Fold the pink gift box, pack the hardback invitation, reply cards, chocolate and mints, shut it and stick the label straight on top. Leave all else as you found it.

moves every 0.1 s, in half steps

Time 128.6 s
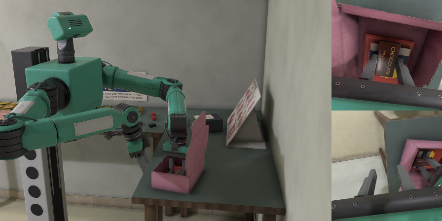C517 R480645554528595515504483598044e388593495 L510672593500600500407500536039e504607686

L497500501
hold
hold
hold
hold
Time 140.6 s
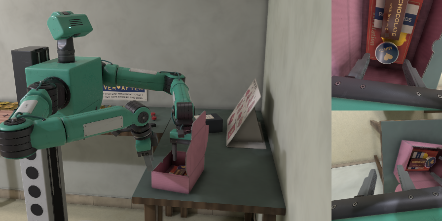C517 R485642555516595526505473596044e394593495 L517663612500600500407500536070e508602705

R527478501533548533500 L497424537485500505500
R527478501531546532500 L496444571473500510495
R528476504531546532500 L497454592466500513500
R530476504531548532500 L500456591465500515495
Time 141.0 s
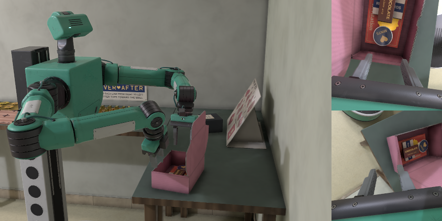C517 R490638554507591542539459582044e400593496 L517653623494599484407500536060e509600725

R529478502533548533500e526498505 L510456580465500515500
R530478500534546531500 L522458569465500515497
R530474498532548530500 L538458562463500515500
R532474501531548532500 L553458555463500515500
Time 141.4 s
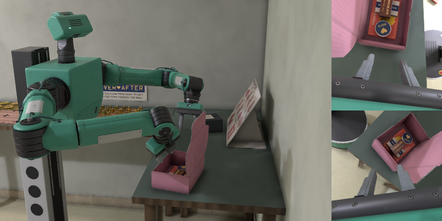C517 R498633554505578563576456548044e404593497 L523643639483588456407500536052e503605749

R534474501531546532500 L568460541466500513500
R534476499534546531500 L579462530466500513500
R535476497534546531500 L581466518466498513500
R535476497533548533500 L581470505466498513500
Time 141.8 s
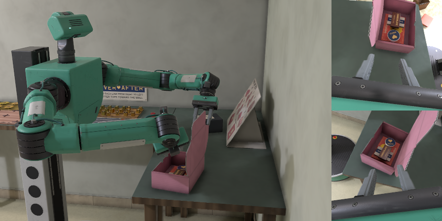C517 R505628553512563577595470510044e406595498 L539636644475573436406499535052e500611756

R534474499531546532500 L580476484466500513500
R535474497531548532500 L583482463464500513500e520526431
R537474496532548530500 L578490441464500513500
R534476495530544530500 L566496432468498512500
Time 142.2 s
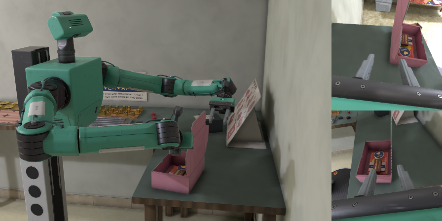C517 R513623553527549583596494473044e405596498 L555633635468551420407499536052e503616744

R520484497521528520500 L539500450478498507500
L513498481
hold
L496496505500500500500
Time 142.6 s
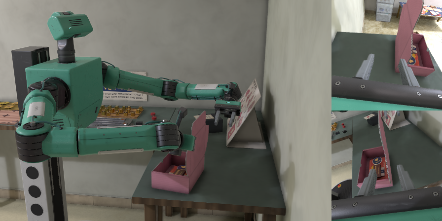C517 R515622552531545584594502465044e405596497 L559633631468545417407499536052e504619735

hold
hold
hold
hold
hold
